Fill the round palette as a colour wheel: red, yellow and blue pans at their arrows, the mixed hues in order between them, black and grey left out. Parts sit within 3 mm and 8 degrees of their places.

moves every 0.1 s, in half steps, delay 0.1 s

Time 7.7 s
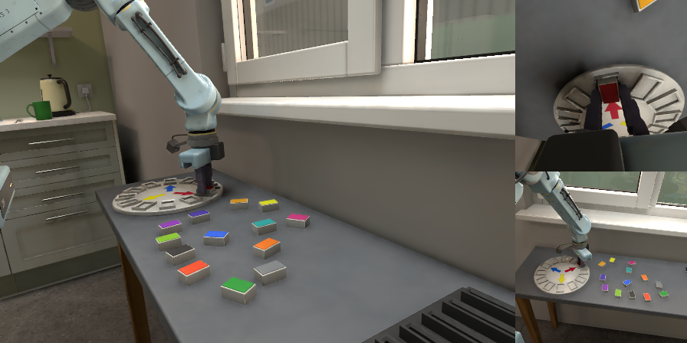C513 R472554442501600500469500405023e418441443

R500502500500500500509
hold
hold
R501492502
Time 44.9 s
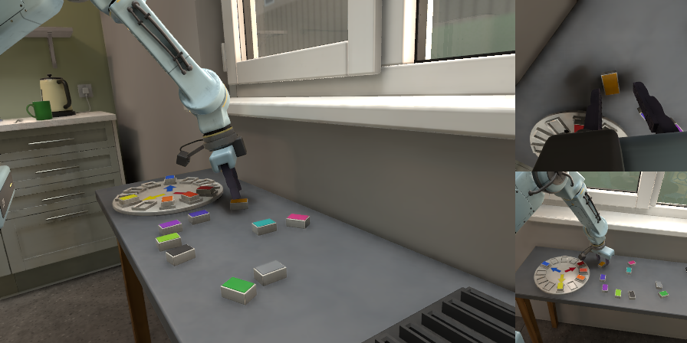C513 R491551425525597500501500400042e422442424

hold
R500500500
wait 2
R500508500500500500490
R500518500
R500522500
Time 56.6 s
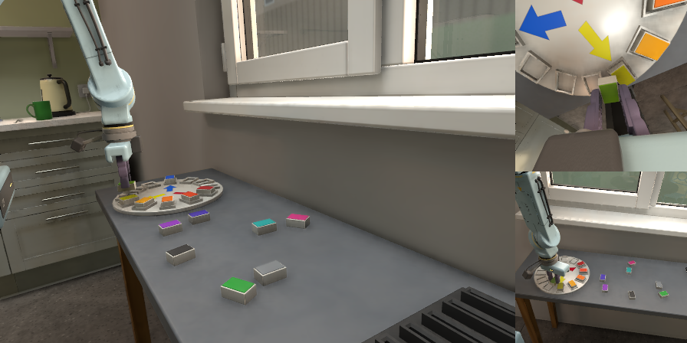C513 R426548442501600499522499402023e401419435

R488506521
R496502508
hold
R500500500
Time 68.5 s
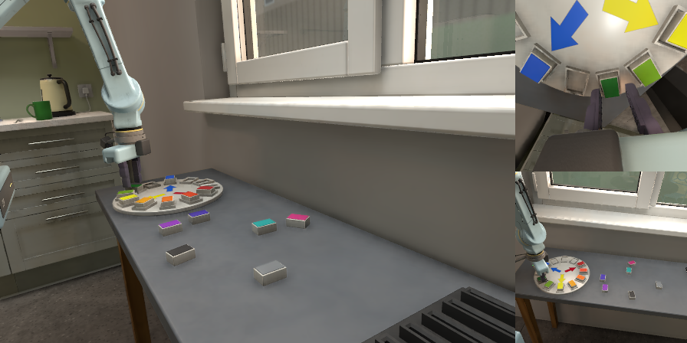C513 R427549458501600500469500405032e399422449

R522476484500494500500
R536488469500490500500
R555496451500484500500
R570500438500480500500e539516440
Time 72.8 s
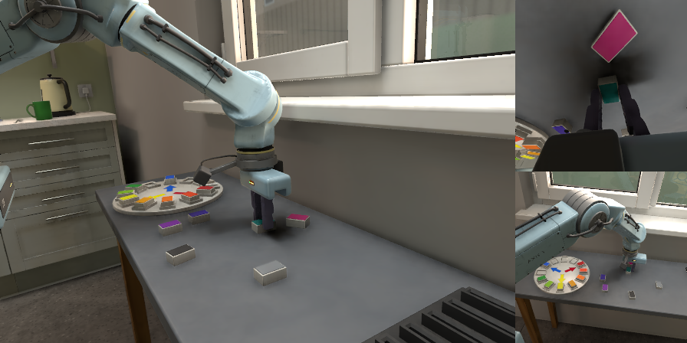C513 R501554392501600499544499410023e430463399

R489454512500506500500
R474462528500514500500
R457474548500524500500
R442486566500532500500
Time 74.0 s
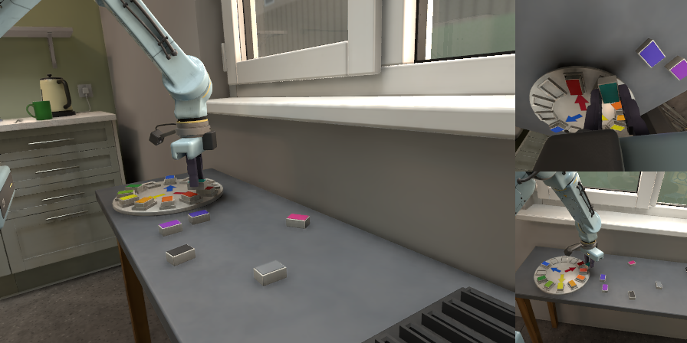C513 R467545431501600499478500403023e414432427

R432500578500538500500
R431500577500538500500
R431502576501538502500
R430504579501540502500
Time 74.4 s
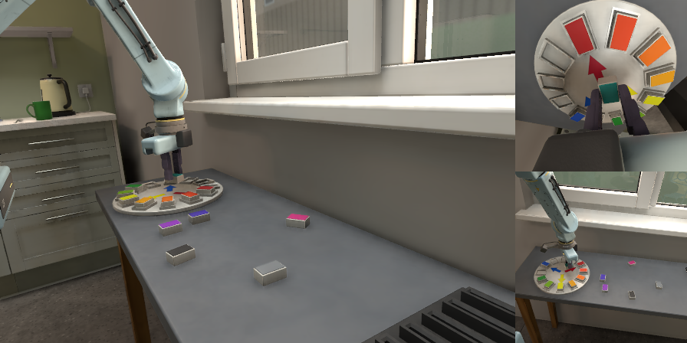C513 R452546448501600500451500413023e407426441

R431508577498538501500
R437508570498534501500
R447508561500530500500
R462508543500522500500
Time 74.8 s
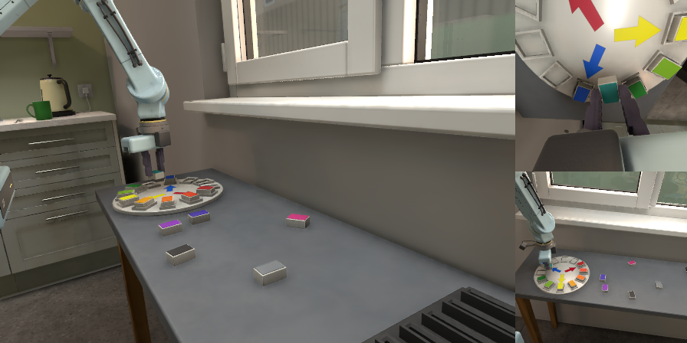C513 R438547464500600499430500429023e399425455

R478506522500512500500
R491504510
hold
hold
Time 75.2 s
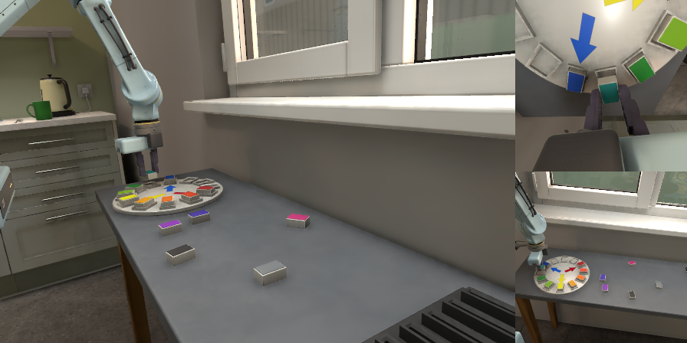C513 R435548467501600499426500433023e398425458

hold
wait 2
R500508500502502499500
R500518500
R502520499
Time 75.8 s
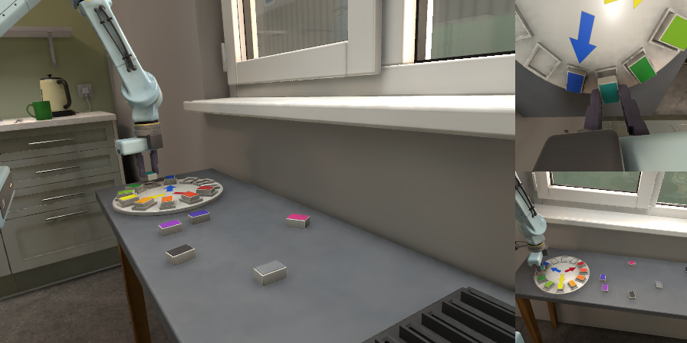C513 R435550467501600500425501433023e399426458

R500518500
R500514500
R500510500
R500506500
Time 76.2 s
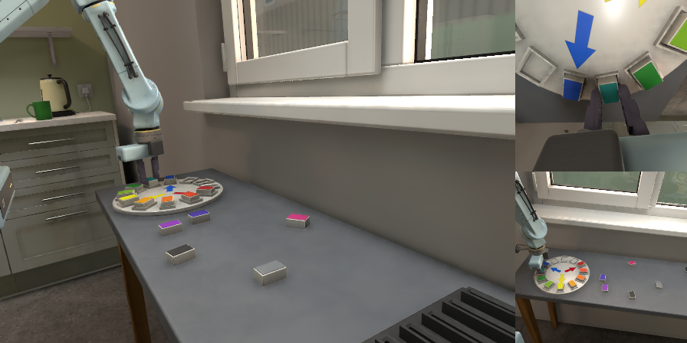C513 R435553467501600500426501433023e401429458

R500504500
hold
hold
R500500500500500500510
hold
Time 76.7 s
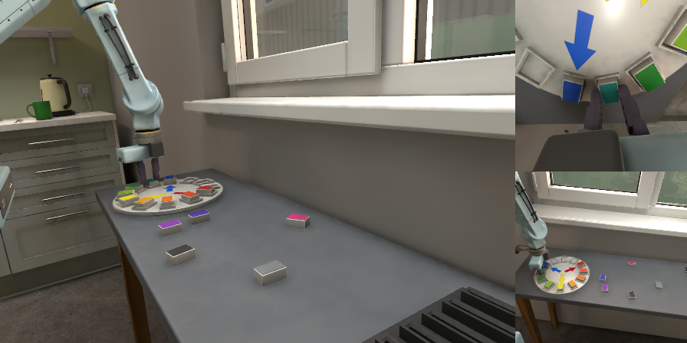C513 R435554467501600500426501433023e401429458

hold
hold
R500498500
R501488502
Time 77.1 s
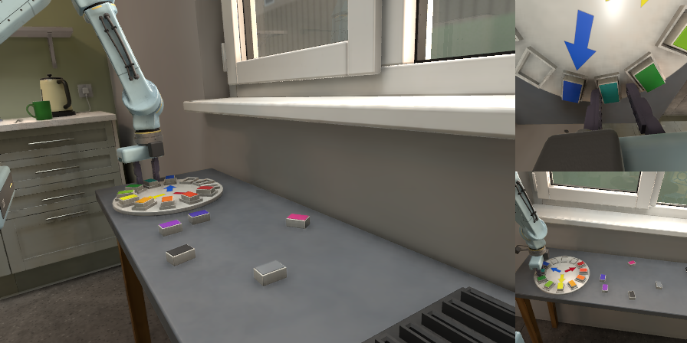C513 R435554467501600500426501433033e401429458

R504476501
R510470492
R516470480500502500500
R533478455497506499500
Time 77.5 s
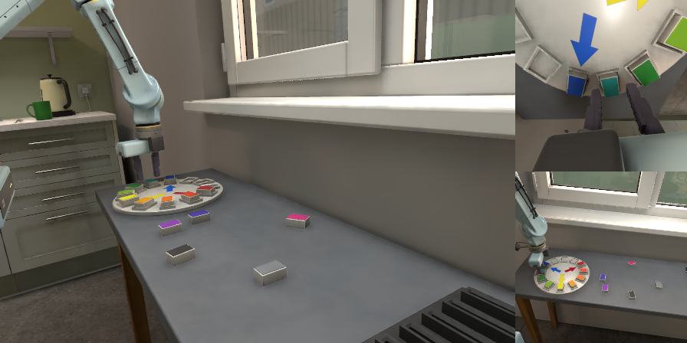C513 R437549466501600500425501433033e399425456

R549486434497508497500
R559494420497508497500
R562500411495510498500
R566500408494510496500
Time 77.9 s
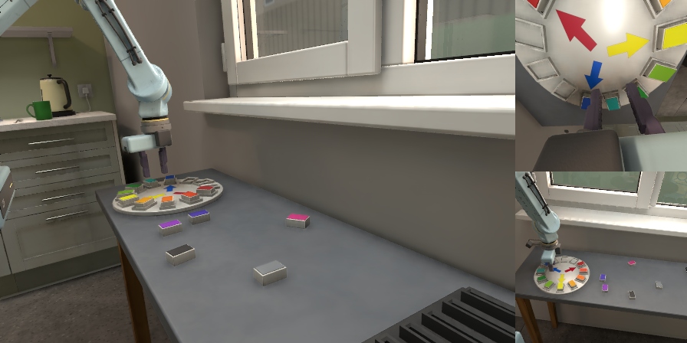C513 R447546451503600498422501438033e404426448

R567500407494510496500
R566504408495510498500
R566508410495510498500
R566512410494510496500
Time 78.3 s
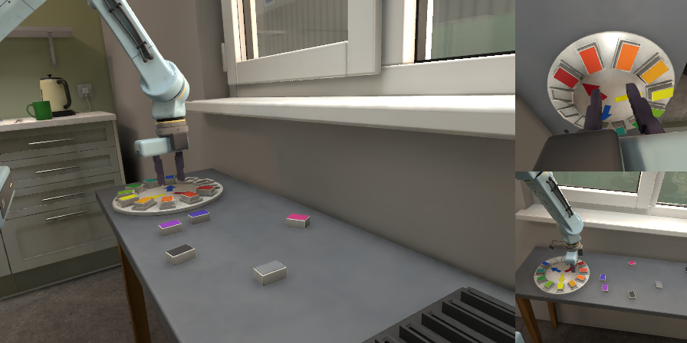C513 R462546431504600493417500444033e412431439

R563514413496510495500
R554516424497508497500e535534454
R542516439497506497500
R529514461497506499500
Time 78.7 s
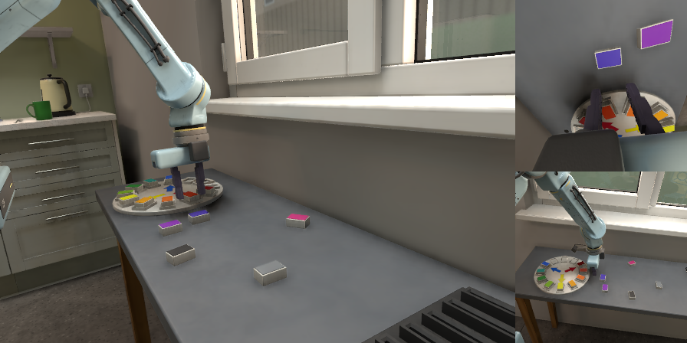C513 R474549413506599490414500449033e419439430

R513508483
R504504494
hold
hold
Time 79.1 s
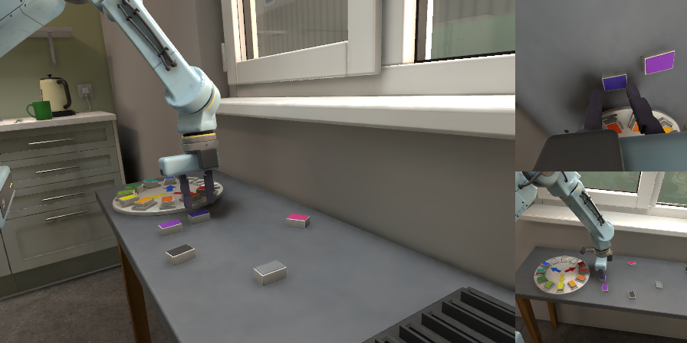C513 R477551409506599489413500451033e421441429

hold
hold
R500500500500500500511
hold
hold
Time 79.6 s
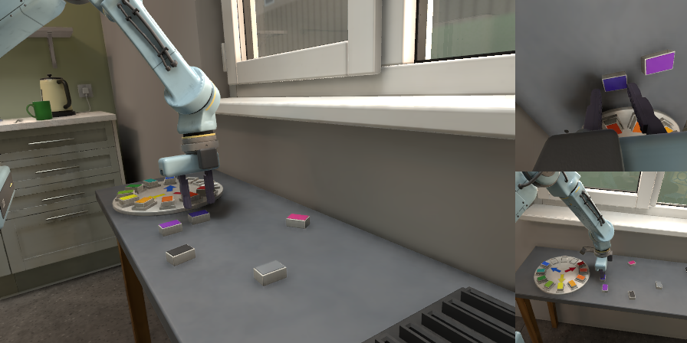C513 R477551409506599489413500451044e421441429

hold
R500504500
R500512500499500498500
R502520499
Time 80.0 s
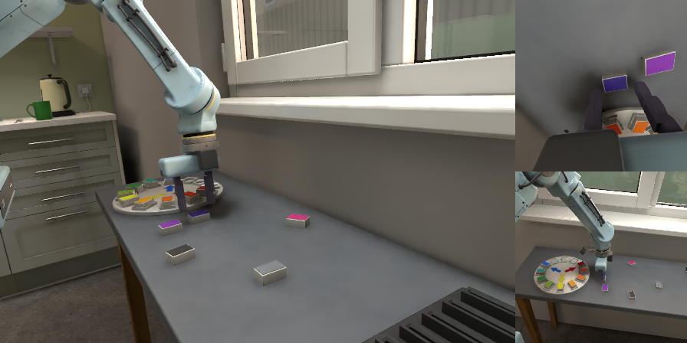C513 R477552409507599489413500451044e421441429

R499522498
R497518499
R496510499
R497504499
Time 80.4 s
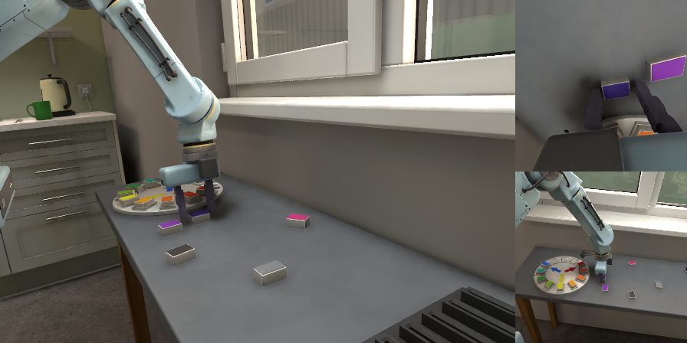C513 R477556409507599489413501451044e422443429

R499502498
hold
hold
R500500500500500500489
hold
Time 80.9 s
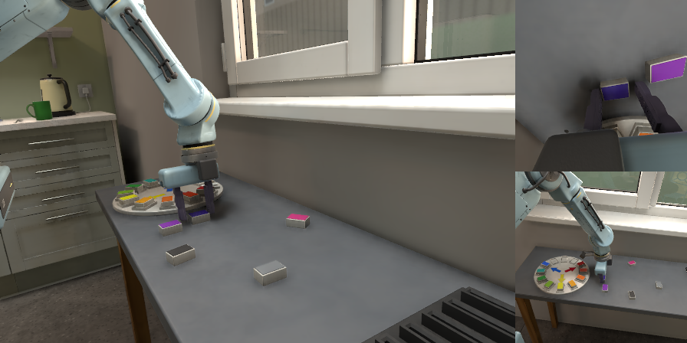C513 R477556408507599489413501451044e422443429

hold
hold
R500498500500500500496
R500482500
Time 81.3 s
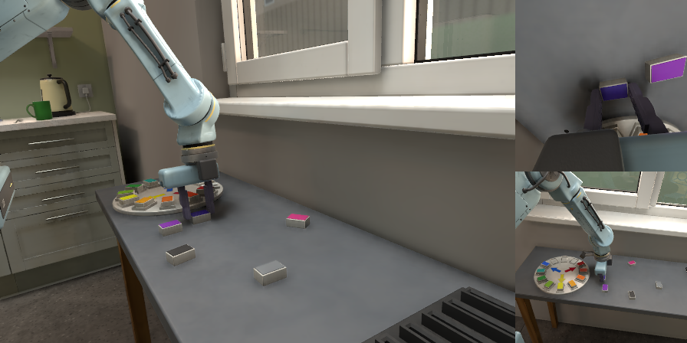C513 R477556408507599489413501451035e422443429

R499464503
R496456512500496500500
R493458523500490500500
R486466551500482500500
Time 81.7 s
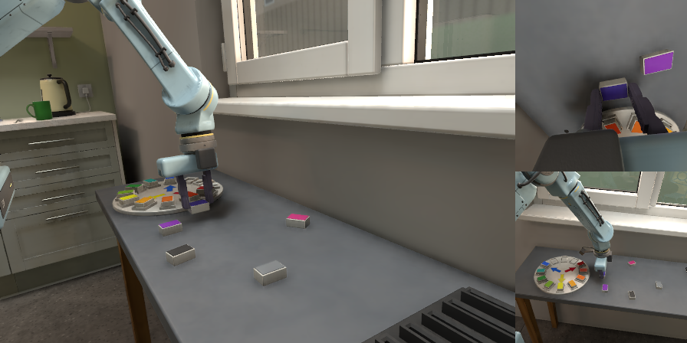C513 R476549410507599489414501450035e418437430

R478478577500476500500
R472492592498470501500
R471498601500466500500
R472500603500466500500
